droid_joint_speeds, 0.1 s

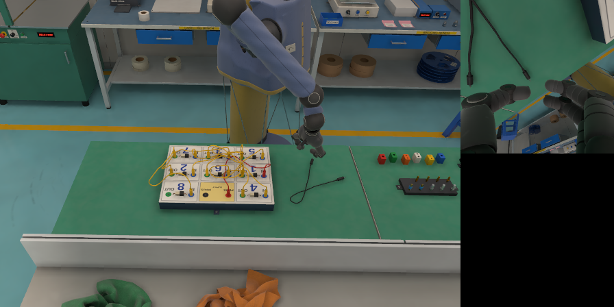R joints -26 134 1 116 -34 45 -35, 581 -442 101, -19 37 -91, -98 1 21, 22, tips 0 -23 159, 15 22 160, -15 22 160. Torso joints 554. Base. Camera 1166 -1551 1194, -50 53 -68, 71 70 2

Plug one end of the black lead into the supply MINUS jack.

[-0.47, 0.07, 0.27, 0.00, 0.23, -0.27, -0.15, 0.85, 0.000, 0.000, 0.000, 0.000, 0.000, 0.000, 0.000, 0.000, 0.000, 0.000, 0.000, 0.000, 0.00]
